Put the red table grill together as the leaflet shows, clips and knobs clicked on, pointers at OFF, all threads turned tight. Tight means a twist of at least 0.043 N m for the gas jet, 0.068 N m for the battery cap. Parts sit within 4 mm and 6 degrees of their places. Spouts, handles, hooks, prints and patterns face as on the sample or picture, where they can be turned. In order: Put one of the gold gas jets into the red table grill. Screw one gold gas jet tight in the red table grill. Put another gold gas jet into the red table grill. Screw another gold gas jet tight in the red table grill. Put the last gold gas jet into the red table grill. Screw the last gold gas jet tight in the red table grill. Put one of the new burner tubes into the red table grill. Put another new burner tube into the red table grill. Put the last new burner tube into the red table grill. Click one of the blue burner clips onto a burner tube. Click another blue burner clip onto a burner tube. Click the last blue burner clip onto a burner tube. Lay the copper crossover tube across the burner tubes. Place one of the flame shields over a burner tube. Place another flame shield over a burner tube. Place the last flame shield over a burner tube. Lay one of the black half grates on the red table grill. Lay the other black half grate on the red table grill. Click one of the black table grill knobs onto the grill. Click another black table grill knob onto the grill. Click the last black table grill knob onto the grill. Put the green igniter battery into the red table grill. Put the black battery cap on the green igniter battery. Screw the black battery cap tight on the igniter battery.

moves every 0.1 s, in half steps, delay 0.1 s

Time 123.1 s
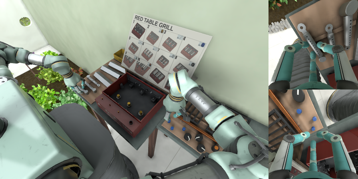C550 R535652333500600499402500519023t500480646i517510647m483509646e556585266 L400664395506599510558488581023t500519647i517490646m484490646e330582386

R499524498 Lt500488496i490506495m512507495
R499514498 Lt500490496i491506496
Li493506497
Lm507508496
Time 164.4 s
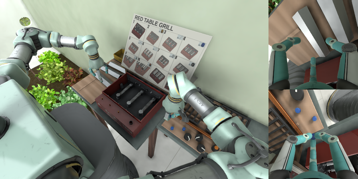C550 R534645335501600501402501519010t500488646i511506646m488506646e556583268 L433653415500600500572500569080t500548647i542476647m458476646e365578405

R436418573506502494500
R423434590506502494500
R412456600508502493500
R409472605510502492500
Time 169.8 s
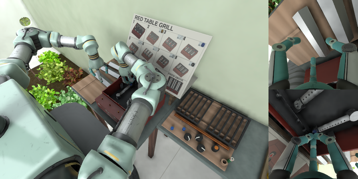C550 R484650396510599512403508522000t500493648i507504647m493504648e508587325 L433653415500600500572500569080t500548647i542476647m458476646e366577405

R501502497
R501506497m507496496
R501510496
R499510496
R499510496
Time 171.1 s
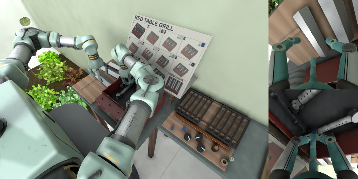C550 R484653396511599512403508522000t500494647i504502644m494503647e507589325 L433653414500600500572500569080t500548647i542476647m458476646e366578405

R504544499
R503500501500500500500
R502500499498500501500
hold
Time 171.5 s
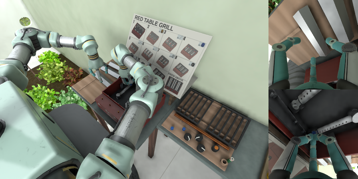C550 R484653396511599512403508522000t500494647i504502645m494503647e507589325 L433653414500600500572500569080t500548647i542476647m458476646e366578405

Rm532482471
hold
hold
R502486495500500500500
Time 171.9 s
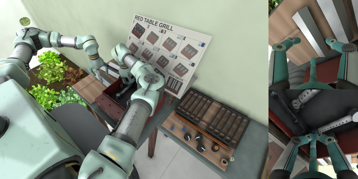C550 R484652396511599512403508522000t500494647i504502645m495503647e508588325 L433653415500600500572500569080t500548647i542476647m458476646e366577405

R502468495
R501446496
R500434494i471483474m532482471
R503434490t500518488i479488483m523487481
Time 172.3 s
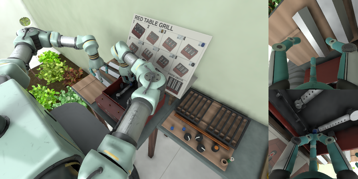C550 R484647396511599512403508522000t500494647i504503645m495503647e509583325 L433654415500600500572500569080t500548647i542476647m458476646e366577405

R509440482t500500496i497498496m504498494
R522450465498500501500t500488500i511506501m490506499
R539458447497500503500t500487500i512507502m489507500
R558468421495500504500t500490501
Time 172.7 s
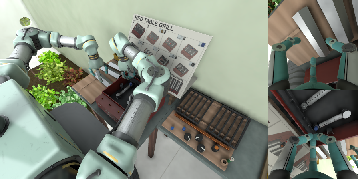C550 R488636391510599511403508522012t500484646i512506645m488507645e515577322 L433653415500600500572500569080t500548647i542476647m458476646e366577405

R570476402495498504500
R576484389495498504500
R578492387495498504500i501501500
R578498387494500506500
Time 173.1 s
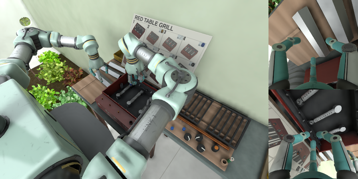C550 R499633376508599509402506521023t500480646i517509647m483510646e533575308 L434653415500600500572500569080t500548647i542476647m458476646e366577405

R578504389494500506500
R580510388493498504500
R580516388493498504500
R580520386493498504500
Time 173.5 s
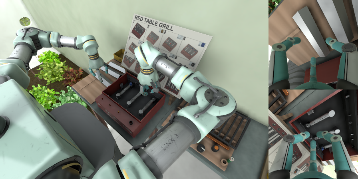C550 R515635354505600505402503520023t500480646i517510647m483510646e547576289 L433653415500600500572500569080t500548647i542476647m458476646e365577405

R580526386493498504500
R578530389495498504500
R575534392495498504500
R567538405495500504500
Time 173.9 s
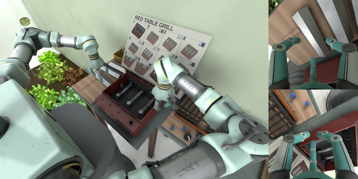C550 R528640336502600503402502519024t500480646i517510647m483510646e556579268 L433653415500600500572500569080t500548647i542476647m458476646e365578405

R555542420495500504500
R537542447
R521540468
R508536487
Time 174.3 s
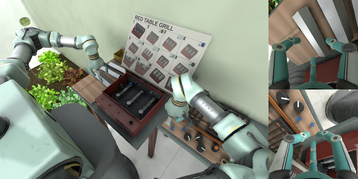C550 R537648323500600500402500519024t500480646i517510647m483510646e559583256 L433653415500600500572500569080t500548647i542476647m458476646e365578405

R502532493
R499526498
R499520498
R499512498
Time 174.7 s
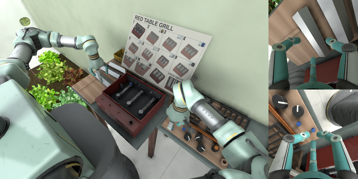C550 R538653323500600500402500519024t500480646i517510647m483510646e558586256 L433653415500600500572500569080t500548647i542476647m458476646e366578405

hold
hold
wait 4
R499502498
R499510498
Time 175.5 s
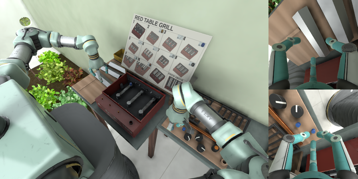C550 R538655323500600500402500519024t500480646i517510647m483510646e558587256 L433653415500600500572500569080t500548647i542476647m458476646e366578405

R497518499
R497524499
R499528498
R499530496
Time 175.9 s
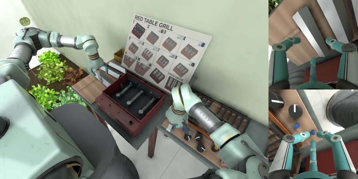C550 R538659323500600500402500519024t500480646i517510647m483510646e558590256 L433653415500600500572500569080t500548647i542476647m458476646e365578405

R499526496
R499520498
R499512498
R499508498
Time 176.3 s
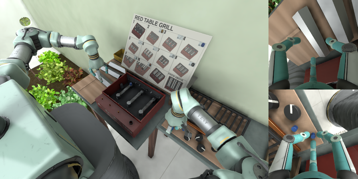C550 R537663323500600500402500519024t500480646i517510647m483510646e558592256 L433653415500600500572500569080t500548647i542476647m458476646e365578405

hold
hold
hold
Rt500504500i496497500m504498500
hold
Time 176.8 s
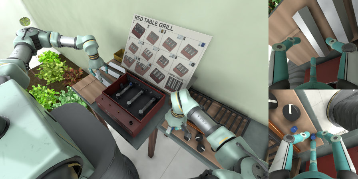C550 R537664323500600500402500519022t500481646i516509647m483509647e558593256 L433653415500600500572500569080t500548647i542476647m458476646e366578405

Rt500504500i495497500m504498500
Rt500504500i495498500m504498500
Rt500504500i495498500m504498500
R499498498t500504500i495497500m504497500
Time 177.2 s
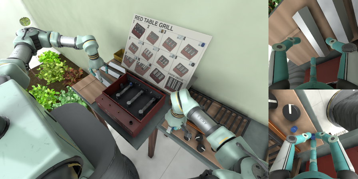C550 R537664323500600500402500519012t500486647i511507647m487507647e558593256 L433653415500600500572500569080t500548647i542476647m458476646e366578405

Rt500502499i496498498m504498498
Rt500505497i492495495m508496495
Rt500506496i491495494m509495494
Ri492495495m508496495
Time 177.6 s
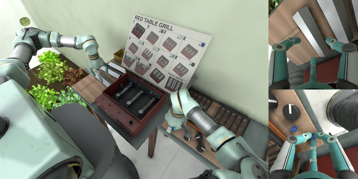C550 R537664323500600500402500519010t500486646i510506647m489506646e558593256 L433653415500600500572500569080t500548647i542476647m458476646e366578405

Rm507496496
hold
hold
R499494498
R499492498
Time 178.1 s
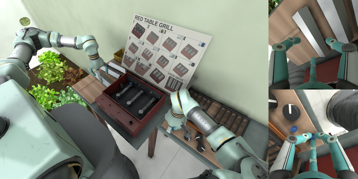C550 R537664323500600500402500519010t500486646i510506647m489506646e558593256 L433653415500600500572500569080t500548647i542476647m458476646e366578405

R499486498
R499480498
R499466498
R499452498
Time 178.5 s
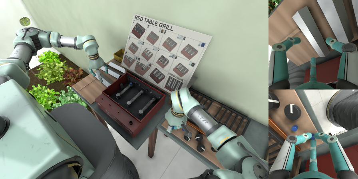C550 R537660323500600500402500519010t500486646i510506647m489506646e558591256 L433653415500600500572500569080t500548647i542476647m458476646e366578405

R497436503
R491428510502500499500
R477422531503500497500
R461422552505500496500
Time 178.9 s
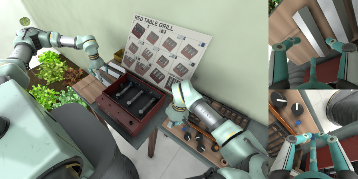C550 R536649325501600501402501519010t500486646i510506647m489506646e558584258 L433653415500600500572500569080t500548647i542476647m458476646e366578405

R444426578506500494500
R432434597508502493500
R425450608509502490500
R422466611511502490500
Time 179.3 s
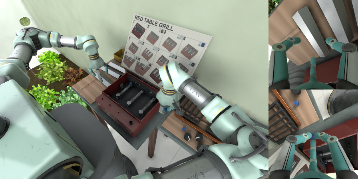C550 R525637341505600505402504520010t500486646i510506647m489506646e554578275 L433653415500600500572500569080t500548647i542476647m458476646e366578405

R420484612511502490500
R420498612511502490500
R422512611512502492500
R425522608512502492500
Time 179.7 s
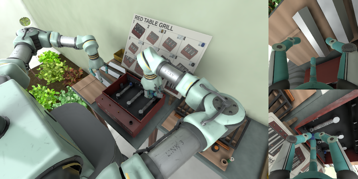C550 R509637365512599512403509522010t500486646i510506647m489506646e543578296 L433654415500600500572500569080t500548647i542476647m458476646e366577405

R435530594512502492500
R446534576510502492500
R464538550
R480538528
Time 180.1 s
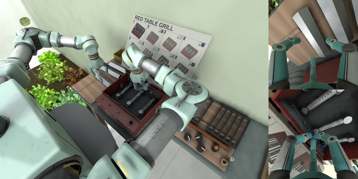C550 R500644378516597517404512523010t500486646i510506647m489506646e531582309 L433654415500600500572500569080t500548647i542476647m458476646e366577405

R492536509504500499500
R496532501
R499526498
R499520496
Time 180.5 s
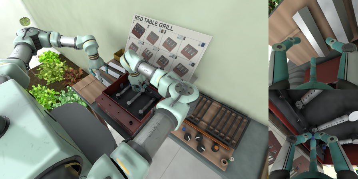C550 R500649379516597518404512523010t500486646i510506647m489506646e529587310 L433653415500600500572500569080t500548647i542476647m458476646e366577405

hold
hold
R501498497
hold
Ri493494495m506495496
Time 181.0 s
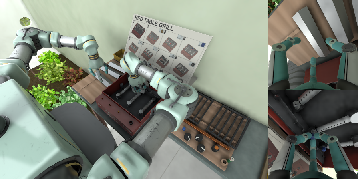C550 R500651379517597518404512523010t500486646i510506647m489506646e529588310 L433653415500600500572500569080t500548647i542476647m458476646e366577405

R501498496
hold
hold
hold
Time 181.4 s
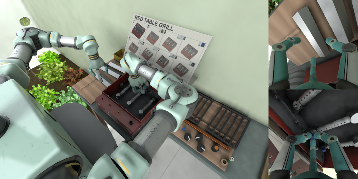C550 R500651379516597518404512523010t500486646i510505646m488506646e529588310 L433653415500600500572500569080t500548647i542476647m458476646e366577405

R499498496
R499500496
R500504494
R500506494
R501506496
R500504500
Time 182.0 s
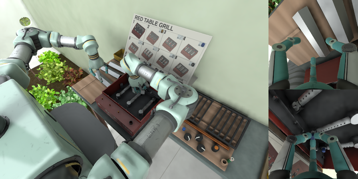C550 R500652379517597518404512523010t500486646i510505646m488506646e530589310 L433653415500600500572500569080t500548647i542476647m458476646e366577405

R498504501
R499504498
R499504498
R501502496
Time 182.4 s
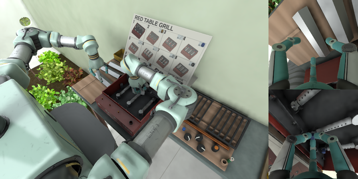C550 R500653379517597518404512523010t500486646i510505646m488506646e529590310 L433653415500600500572500569080t500548647i542476647m458476646e366577405

hold
hold
Ri494496496m507497497
hold
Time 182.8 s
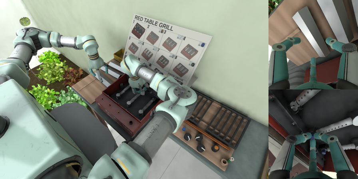C550 R500654379517597518404512523010t500486646i510505646m488506646e529590310 L433653415500600500572500569080t500548647i542476647m458476646e366577405

hold
R499498496t500503499i497498499m504498499
Rt500499500i500499500m500499500
R499496496t500498500i501501500m499500500
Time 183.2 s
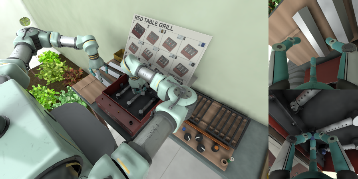C550 R500654379517597518404512523011t500485646i510505646m487506647e529590310 L433653415500600500572500569080t500548647i542476647m458476646e366577405

R499492496t500497500i503501500m498501499
R499486496m498502499
R501480497498500501500t500504500i497499501m501502500
R507478502492500507500i497499501m500502501
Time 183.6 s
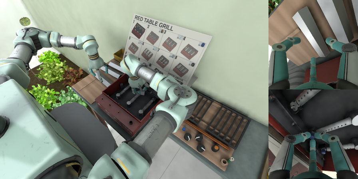C550 R500652379516597518403512523015t500483646i512506646m486507646e529589310 L433653415500600500572500569080t500548647i542476647m458476646e366577405

R511478507487500513500t500505500i496499500m499501501
R508484506t500505500i495498500m499501500
R503492503496500506500t500505500i495498500
Rt500505500i496497500
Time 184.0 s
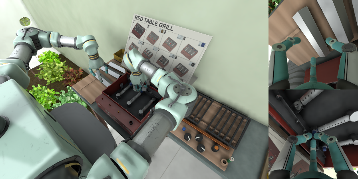C550 R501650380511599512403508523008t500489647i507505647m486509646e528587311 L433653415500600500572500569080t500548647i542476647m458476646e366577405

Rt500505500i497498499
R499498496500500500500t500502500m499499501
Rt500504498i494496497m503497499
Rm504497499
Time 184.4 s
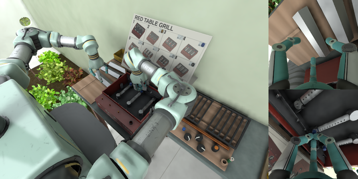C550 R501650380511599512403508523004t500492647i505504647m486509646e528587311 L433653415500600500572500569080t500548647i542476647m458476646e366577405

R501498497i494495497
R501502497
R501506497m501499499
R499510496t500504498m501499499
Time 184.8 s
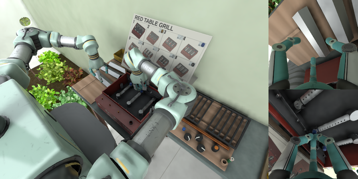C550 R501650380511599512403508523001t500493647i504504647m490506645e528588311 L433653415500600500572500569080t500548647i542476647m458476646e366577405

R501510497t500503498
R501510497i495496497
R501512497
R501516497i496497497
